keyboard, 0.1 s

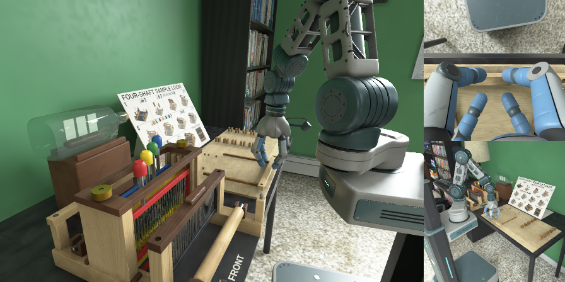R 202 330 747, 0 100 0, -93 0 -37, 39, tips 0 -29 158, 29 0 157, 0 29 158, -29 0 158. Base. Camera 388, 1 33 94, 100 -2 0

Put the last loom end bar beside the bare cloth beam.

> f3
